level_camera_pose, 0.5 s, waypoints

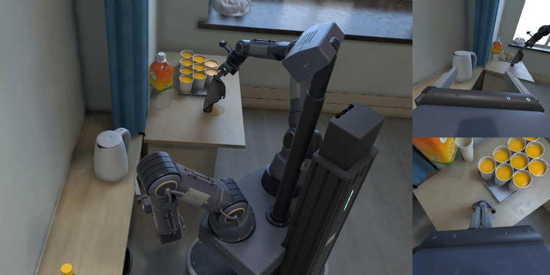R 160 1208 1754, -43 87 25, 51 0 86, 3. L -77 1163 1047, -28 7 96, 96 -4 29, 110. Camera 1403, 6 67 74, 100 -9 0
R540802688457587525551500586003 L481791512472507596596496529110

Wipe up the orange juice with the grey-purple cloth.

R540814688457587525552500586000
